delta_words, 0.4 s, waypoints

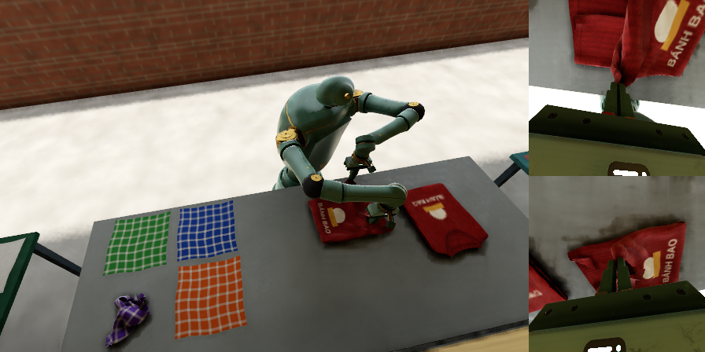R 427 1008 538, -8 100 4, -98 -7 -16, 5. L 388 1004 780, -5 100 -6, -99 -6 -15, 2. Base. Camera 1955, -3 78 62, 100 4 0

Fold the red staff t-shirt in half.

R left 30 tipaway 0 open 2 L left 30 tipaway 0 close 2 B517520500
